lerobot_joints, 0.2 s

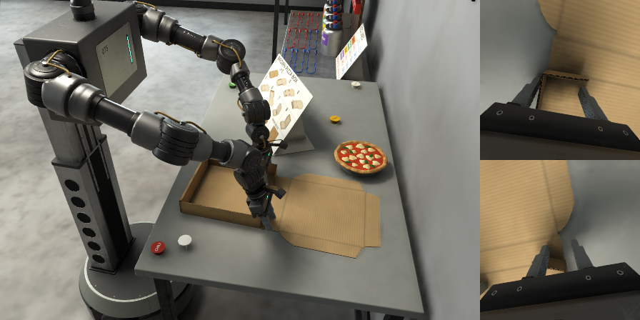R joints 77 11 -117 60 -45 -14 -37, 668 -156 44, 36 0 -93, -2 -100 0, 43. L joints 75 4 -118 59 -49 -10 -33, 614 98 16, 23 -3 -97, -3 -100 2, 75. Torso joints 847. Base. Camera 781 -1054 1022, -18 76 -62, 97 23 0
{"right_j1.pos": 76.9, "right_j2.pos": 10.6, "right_j3.pos": -117.2, "right_j4.pos": 59.9, "right_j5.pos": -45.2, "right_j6.pos": -14.1, "right_j7.pos": -37.1, "right_grip.pos": 39, "left_j1.pos": 74.7, "left_j2.pos": 4.4, "left_j3.pos": -118.0, "left_j4.pos": 59.2, "left_j5.pos": -49.2, "left_j6.pos": -9.5, "left_j7.pos": -33.3, "left_grip.pos": 68, "t1.pos": 846.9, "forward.pos": 0.0, "left.pos": 0.0, "turn_left.pos": 0.0}

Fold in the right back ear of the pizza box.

{"right_j1.pos": 77.2, "right_j2.pos": 8.6, "right_j3.pos": -115.9, "right_j4.pos": 57.8, "right_j5.pos": -51.2, "right_j6.pos": -8.4, "right_j7.pos": -36.3, "right_grip.pos": 39, "left_j1.pos": 73.5, "left_j2.pos": 2.7, "left_j3.pos": -119.0, "left_j4.pos": 55.9, "left_j5.pos": -49.4, "left_j6.pos": -9.1, "left_j7.pos": -33.9, "left_grip.pos": 69, "t1.pos": 846.0, "forward.pos": 0.0, "left.pos": 0.0, "turn_left.pos": 0.0}
